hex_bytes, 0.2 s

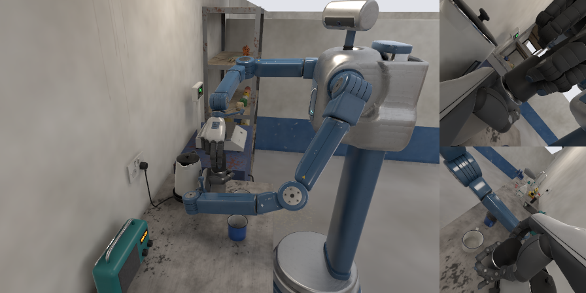R -2 624 1147, 0 100 1, -19 1 -98, 81, tips 21 15 177, 34 117 178, 9 117 178, -14 57 94, -30 56 84. L 54 725 1183, 91 1 42, 41 5 -91, 0, tips 23 -47 170, 27 -74 173, 6 -64 170, -16 -69 170, -36 -124 155. Camera 869, 0 44 90, 100 0 0

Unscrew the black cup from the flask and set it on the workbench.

800805807802806A466898008008008008008008008008008008008008008008008008017FF801800800FFF7DC7FF80C7FE7FF8148008008007FF80D7F4800800800
